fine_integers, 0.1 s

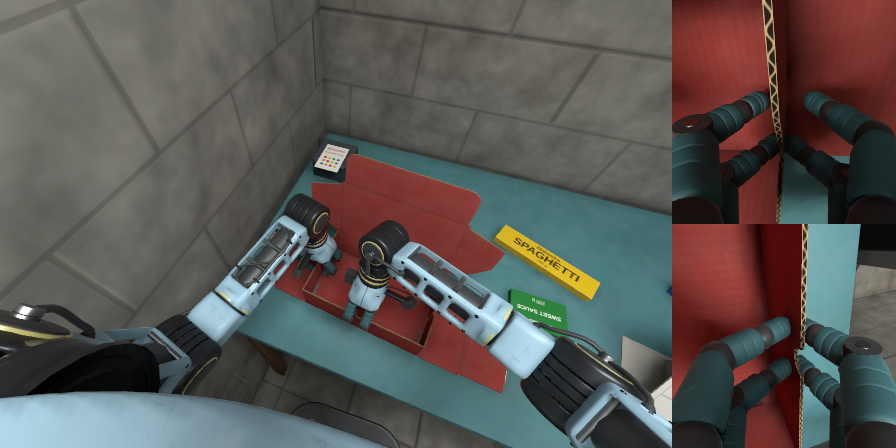R 349 39 870, -26 6 -96, -95 18 27, 0, tips 19 -2 129, 19 11 131, -19 12 132, -19 0 128. L 460 165 846, 9 -7 -99, 16 99 -5, 25, tips 19 22 133, 19 -18 131, -19 -7 128, -19 6 128. Base. Head 17 54. Camera 121 23 1512, 57 18 -81, 30 -95 0
34904,3863,87015,18905,-22770,-3162,0,1865,-156,12853,1857,1053,13125,-1857,1174,13165,-1857,-43,12841,45975,16514,84609,2369,30310,-900,2464,1858,2247,13272,1857,-1837,13110,-1857,-702,12837,-1857,568,12769,0,0,0,3044,9357

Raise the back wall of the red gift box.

35011,3717,86631,18835,-22863,-3129,0,1875,1736,11691,1857,-2508,10694,-1857,-2463,10785,-1857,2668,10772,45991,16524,84336,2344,30394,-896,195,1858,784,13068,1857,-840,12911,-1857,1811,11177,-1857,-1844,11142,0,2,2,3044,9357
